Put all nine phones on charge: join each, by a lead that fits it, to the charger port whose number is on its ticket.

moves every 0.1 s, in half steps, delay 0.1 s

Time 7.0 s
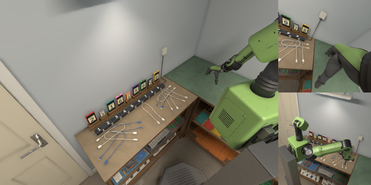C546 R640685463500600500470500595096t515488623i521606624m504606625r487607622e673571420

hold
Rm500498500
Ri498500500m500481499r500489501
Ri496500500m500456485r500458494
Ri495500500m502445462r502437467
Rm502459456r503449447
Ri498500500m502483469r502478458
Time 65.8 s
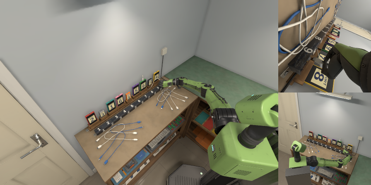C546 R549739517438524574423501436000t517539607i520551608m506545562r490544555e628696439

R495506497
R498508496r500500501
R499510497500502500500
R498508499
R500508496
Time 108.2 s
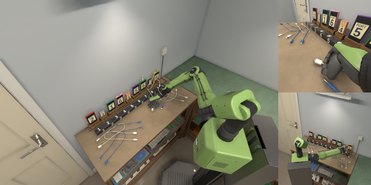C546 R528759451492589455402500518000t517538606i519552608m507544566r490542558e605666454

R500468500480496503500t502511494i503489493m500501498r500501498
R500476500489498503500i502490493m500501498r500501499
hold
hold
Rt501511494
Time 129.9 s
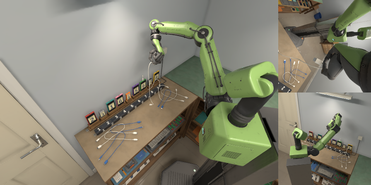C546 R521631440445574460570514430000t517538607i519552609m507545562r490543555e587589435

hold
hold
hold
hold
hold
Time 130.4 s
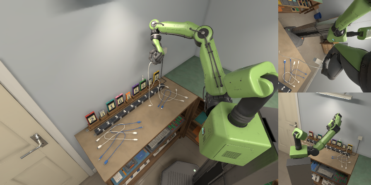C546 R521631440445574460570514430000t517538607i519552609m507545562r490543555e587589435

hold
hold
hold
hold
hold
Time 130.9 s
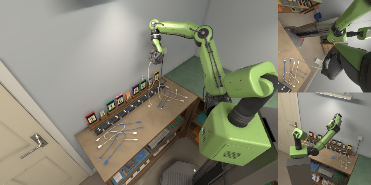C546 R521631440445574460570514430000t517538607i519552609m507545562r490543555e587589435

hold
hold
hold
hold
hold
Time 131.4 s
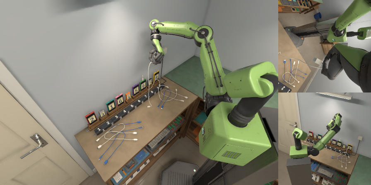C546 R521631440445574460570514430000t517538607i519552609m507545562r490543555e587589435

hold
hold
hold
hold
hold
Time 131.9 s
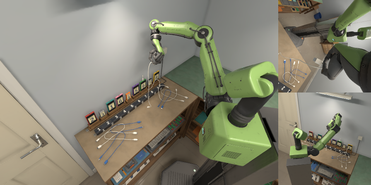C546 R521631440445574460570514430000t517538607i519552609m507545562r490543555e587589435

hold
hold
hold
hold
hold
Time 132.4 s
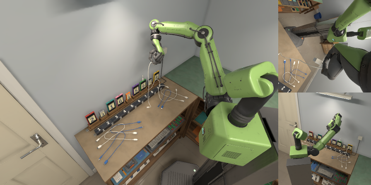C546 R521631440445574460570514430000t517538607i519552609m507545562r490543555e587589435

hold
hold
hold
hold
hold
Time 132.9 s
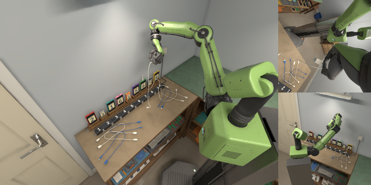C546 R521631440445574460570514430000t517538607i519552609m507545562r490543555e587589435

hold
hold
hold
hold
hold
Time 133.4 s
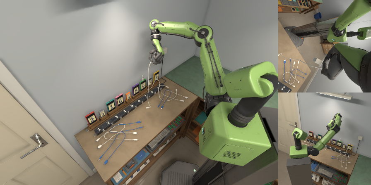C546 R521631440445574460570514430000t517538607i519552609m507545562r490543555e587589435

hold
R504526500492498498500
R512558504483498498500
R520592513473500499500
R527608521468504501500
R536616530463510505500
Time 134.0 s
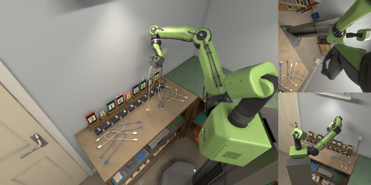C546 R524641440446570453570507429000t517538607i519552609m507545562r490543555e589595440

R541614538465518511500t502513492i503487490r500500501
R538610552471528516500t502516490i503485488
R536606564476536519500t503518489i504483487
R533604574483544520500t504520487i505482485
R529602578489550521500t504521485i505480483
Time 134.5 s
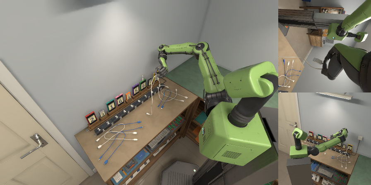C546 R532669451430548447556492418000t517538607i519552609m507545562r490543556e601623452

R523600580495554518500t504522484i505479482
R520600578499556515500
R514602575503558511500
R509604573504560509500
R500606568503564506500
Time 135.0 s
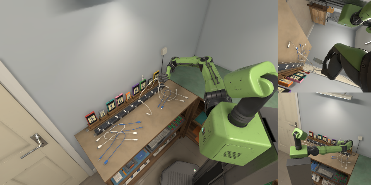C546 R538698475406532490509493401000t517538607i519552609m507545562r490543556e618652452

R492608566503566504500
R487606563504566502500
R483606561504566500500
R477604560508566502500
R472598553510564503500
